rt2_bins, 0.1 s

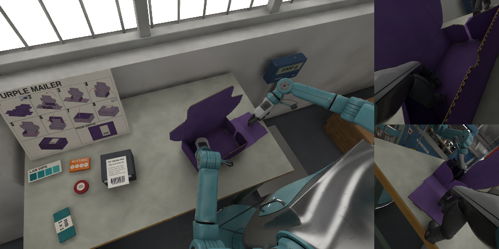R 429 -267 -1, 2 9 -100, 3 100 9, 29, tips 16 16 107, 16 77 108, 6 44 74. L 443 57 18, 2 -1 -100, -89 46 -2, 24, tips 15 -27 124, 21 -66 126, 4 -66 125. Base. Camera 194 362 881, 40 -34 -85, -58 -81 5

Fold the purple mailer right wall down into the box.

0 128 132 128 128 128 128 176 128 128 128 128 128 128 128 128 128 128 128 128 128 128 128 230 128 128 128 128 128 128 128 128 128 128 128 128
